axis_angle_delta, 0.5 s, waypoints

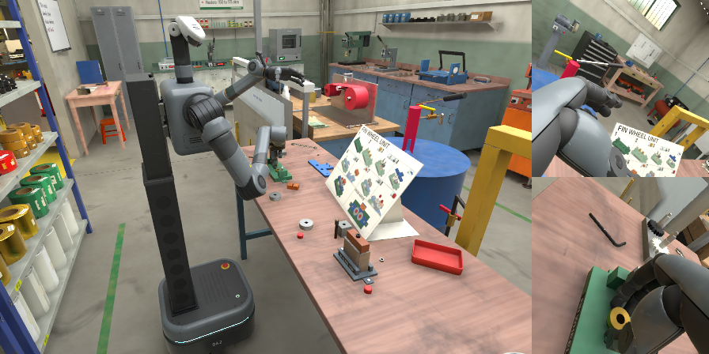R 435 62 855, 0 1 -100, 33 94 1, 23, tips 16 26 123, 25 65 125, 6 67 125, -14 42 56. L 511 44 1261, -9 -95 -28, -99 11 -6, 96, tips 17 13 122, 29 -106 123, 6 -107 125, -18 -107 121. Base. Camera -116 -1242 1485, 32 84 -44, 93 -37 -3

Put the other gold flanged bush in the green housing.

right position: 0.0 0.0 0.2; rotation: -0.67 -0.11 0.74 0.6; gripper: 3.8; thumb: 0.0 -0.9 0.1; index: 0.1 0.8 0.1; middle: 0.0 0.5 0.0; ring: 0.0 0.0 0.0
left position: 0.2 0.1 0.0; rotation: -0.04 1.00 0.06 0.1
base: 0.0 0.0 0.0
